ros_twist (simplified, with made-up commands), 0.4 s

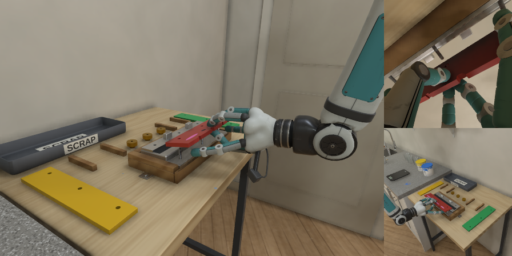R 616 -448 81, 92 -36 -13, 13 -2 99, 6, tips 0 -8 143, 89 -30 145, 6 11 145, -6 11 146, -89 -29 145. Base. Camera 572 80 258, 17 -93 -32, -98 -19 3

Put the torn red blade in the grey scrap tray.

twist: {linear: {x: 0.000, y: 0.000, z: 0.043}, angular: {x: -0.16, y: 0.87, z: -0.33}}
gripper: {position: 0.000}
thumb: {thumb_x: 0.000, thumb_y: 0.000, thumb_z: 0.000}
index: {index_x: 0.000, index_y: 0.000, index_z: 0.000}
middle: {middle_x: 0.000, middle_y: 0.000, middle_z: 0.000}
ring: {ring_x: 0.000, ring_y: 0.000, ring_z: 0.000}
little: {little_x: 0.000, little_y: 0.000, little_z: 0.000}
cmd_vel: {linear: {x: 0.000, y: 0.000}, angular: {z: 0.000}}
